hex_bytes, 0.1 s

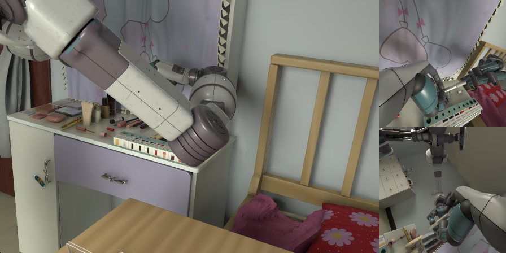R -136 314 1338, -74 50 46, -65 -71 -28, 10, tips 24 36 133, 26 80 135, 9 54 92. L -184 360 1371, 63 65 -44, -57 0 -82, 0, tips 25 -44 134, 28 -69 136, 9 -56 78. Base. Camera 551, 3 33 94, 100 -8 0

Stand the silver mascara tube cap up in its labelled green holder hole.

8028028057FB81E618E8A800800800800800800800800800800800800800800800FFF800800800800800800800800800800800800
